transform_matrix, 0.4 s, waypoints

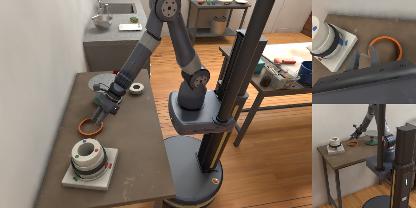R 541 149 94, 62 39 -69, 53 -85 -1, 28. Base. Camera 357 750 700, -11 -75 -65, -99 12 3
matrix: 0.585 0.528 0.616 0.541 0.359 -0.849 0.387 0.149 0.727 -0.006 -0.686 0.094; gripper: 0.028
base: 0.000 0.000 0.000

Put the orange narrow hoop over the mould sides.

matrix: 0.565 0.516 0.644 0.544 0.339 -0.856 0.389 0.142 0.753 -0.002 -0.658 0.060
